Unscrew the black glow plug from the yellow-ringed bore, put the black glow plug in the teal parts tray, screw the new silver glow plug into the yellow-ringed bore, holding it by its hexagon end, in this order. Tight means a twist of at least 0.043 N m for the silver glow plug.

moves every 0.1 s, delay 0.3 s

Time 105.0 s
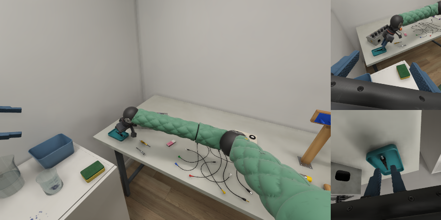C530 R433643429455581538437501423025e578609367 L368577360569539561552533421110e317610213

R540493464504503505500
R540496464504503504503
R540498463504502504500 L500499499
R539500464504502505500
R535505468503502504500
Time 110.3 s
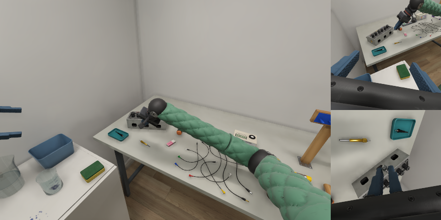C530 R467622425460577550418446517013e600624354 L367577360569539561552533421110e316610214

R502491515493515507500
R502492515493515507500
R501492514493516507500
R502492514493516507500
R502492514493516507500
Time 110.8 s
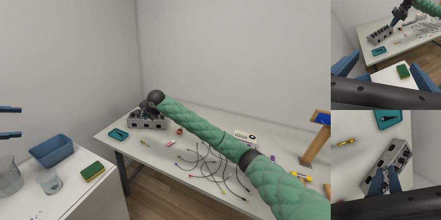C530 R468617433464579549435441548013e591625356 L367577360569539561552533421110e316610214

R502492514493516507500
R501492514493515507500
R502493514493516507500
R501495515493516507500
R502496515494516506500e476502503
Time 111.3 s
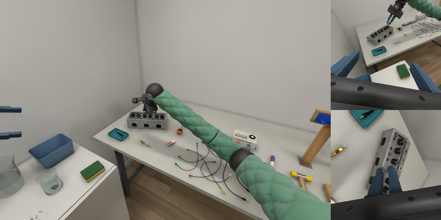C530 R468614442468582548462442572013e582626358 L367577360569539561552533421110e316610214

R502495514494516506500
R502496514494517506500
R502495514495517506500
R502496514495517506500
R501496514494517507500
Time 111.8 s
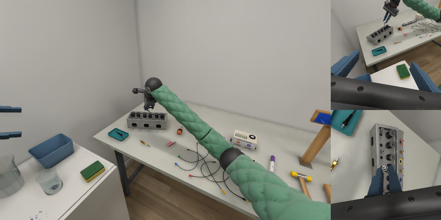C530 R468612450472584546494450587013e572626359 L367576360569539561552533421110e316610213

R501496515494517507500
R502497514495516506500
R503498515495517506500
R502499514496517506500
R501499514496517506500
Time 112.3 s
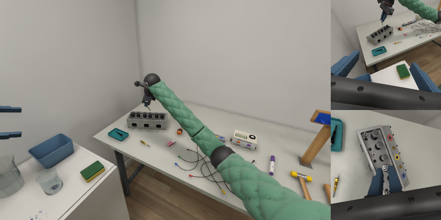C530 R468611459477586545528462588013e563625360 L367576360569539561552533421110e317610213

R501500514496517506500
R502500514496517506500
R503500514496517506500
R501500514496517506500
R502500514496518506500
